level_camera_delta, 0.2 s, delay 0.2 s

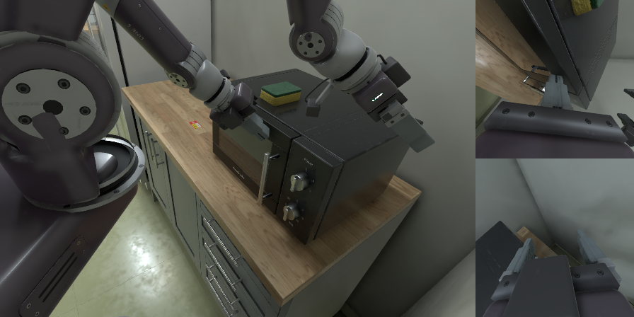R 294 196 365, 81 58 -10, -13 1 -99, 86. L 74 304 502, 73 68 12, 68 -68 -27, 2. Camera 544, 3 61 79, 100 -5 0

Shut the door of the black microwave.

R508506507500500500500 L512499508501499498505
